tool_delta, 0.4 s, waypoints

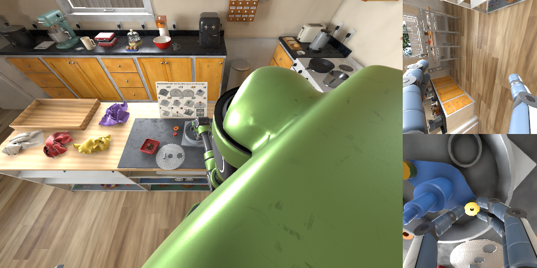R -32 850 564, 0 100 0, 56 0 -83, 18, tips 0 -17 145, 12 19 147, -12 18 147. L -545 656 -178, -82 57 9, 57 82 -6, 126, tips 0 75 145, 12 -74 147, -12 -74 147. Base. Head -54 56. Camera 922, 0 83 56, 100 0 0

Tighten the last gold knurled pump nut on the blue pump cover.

R498502501500500394507t500496500i500503500m500504500 L500500500500500500500 B500500500
